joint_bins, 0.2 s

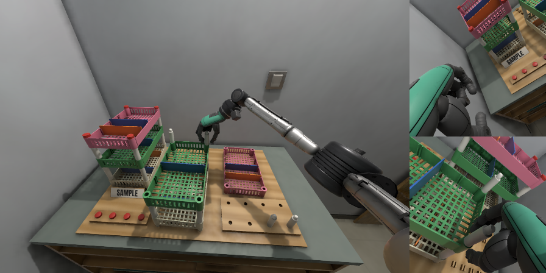R joints 72 26 -56 64 93 -76 -47, 586 -72 1094, 1 7 -100, 23 97 7, 25, tips 15 27 125, 24 67 126, 6 67 126, -10 39 63, -22 39 56. L joints 90 136 -59 131 117 -75 -10, 227 446 1242, 0 0 -100, -99 15 0, 19, tips 17 -23 107, 17 -71 107, 7 -44 74, -10 -40 66, -21 -39 60. Torso joints 364. Base. Camera 101 -9 1441, 83 -9 -56, -10 -99 0

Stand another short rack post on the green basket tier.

132 128 129 129 128 124 133 75 128 128 128 128 127 128 128 128 128 128 128 128 128 128 129 128 128 128 128 128 128 128 50 128 128 128 128 128 128 128 128 128 128 128 128 128 128 128 128 128 128 128
